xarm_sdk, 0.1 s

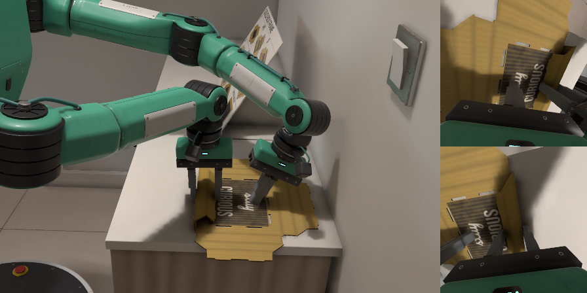R 593 102 822, 4 1 -100, -94 -34 -4, 40. L 694 136 815, -38 -15 -91, -85 -32 41, 0. Base. Camera 906 -693 1389, -30 83 -47, 93 35 3
right.set_servo_cartesian([593.1, 102.2, 821.8, -177.7, -0.5, -69.9])
right.set_gripper_position(306)
left.set_servo_cartesian([694.0, 136.3, 814.7, 156.0, -0.2, -69.3])
left.set_gripper_position(0)
base.move(0.0, 0.0, 0.0)

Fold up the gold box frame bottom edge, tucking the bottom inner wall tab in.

right.set_servo_cartesian([594.3, 102.2, 820.9, -177.7, -0.5, -69.9])
left.set_servo_cartesian([688.6, 135.4, 795.8, 155.4, 0.2, -69.4])
base.move(-0.2, -0.1, 0.0)
